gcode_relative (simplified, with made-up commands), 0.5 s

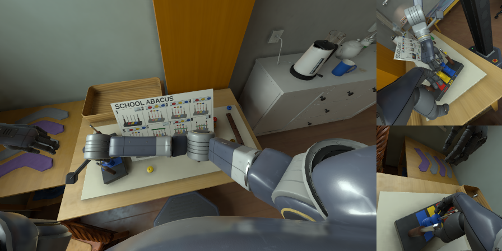R 367 301 120, 0 0 -100, 63 78 0, 26, tips 15 26 124, 24 67 125, 6 67 125, -10 43 56, -22 42 51. L 399 472 205, 0 0 -100, 11 99 0, 46, tips 15 -16 124, 24 -77 125, 6 -77 125, -10 -40 66, -22 -39 60. Base. Head -11 57. Camera 102 -10 688, 53 -11 -84, -20 -98 0

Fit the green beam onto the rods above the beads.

T1 G91 G1 X0.5 Y-19.4 Z86.0 A0.0 B0.0 C0.0 S45.3
T1 M100 (thumb) -0.7 -9.0 0.1
T1 M100 (index) 0.1 8.0 0.0
T1 M100 (middle) 0.0 9.0 0.1
T1 M100 (ring) 0.4 -1.8 6.4
T1 M100 (little) -1.0 -0.7 3.7
T2 G91 G1 X0.0 Y0.0 Z0.0 A0.0 B0.0 C0.0 S45.1
